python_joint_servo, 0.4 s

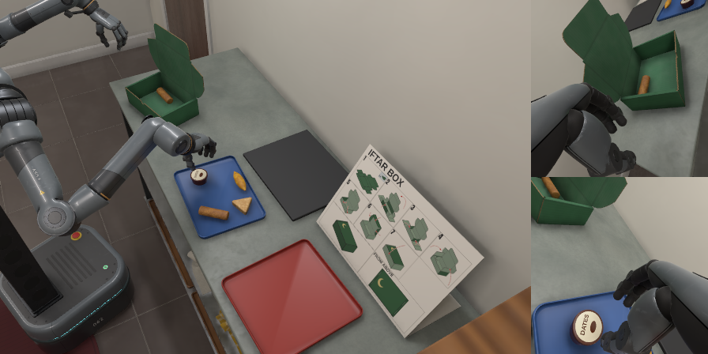R joints -19 50 30 120 71 -72 -17, 448 -479 109, 8 1 -100, 94 33 8, 47, tips 17 15 124, 26 79 125, 6 79 124, -15 79 121. L joints 40 56 -23 106 82 -77 -16, 597 187 180, 0 -1 -100, -53 85 -1, 36, tips 17 -21 123, 26 -73 125, 6 -73 124, -15 -73 121. Torso joints 634. Base. Camera -158 -1345 1128, 50 47 -73, 69 -73 0
right.servo_j([-0.334, 0.880, 0.523, 2.096, 1.238, -1.263, -0.303])
right.gripper.move(0.047)
right.move_thumb(0.017, 0.015, 0.124)
right.move_index(0.026, 0.079, 0.125)
right.move_middle(0.006, 0.079, 0.124)
right.move_ring(-0.015, 0.079, 0.121)
left.servo_j([0.702, 0.969, -0.403, 1.845, 1.428, -1.347, -0.277])
left.gripper.move(0.036)
left.move_thumb(0.017, -0.021, 0.123)
left.move_index(0.026, -0.073, 0.125)
left.move_middle(0.006, -0.073, 0.124)
left.move_ring(-0.015, -0.073, 0.121)
torso.move(0.634)
base.move(0.000, 0.000, 0.000)

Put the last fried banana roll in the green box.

right.servo_j([-0.353, 0.946, 0.668, 1.831, 1.450, -1.397, -0.636])
right.gripper.move(0.048)
right.move_index(0.027, 0.079, 0.125)
right.move_middle(0.006, 0.078, 0.124)
left.servo_j([0.703, 0.969, -0.403, 1.844, 1.428, -1.347, -0.277])
left.gripper.move(0.035)
left.move_middle(0.006, -0.072, 0.124)
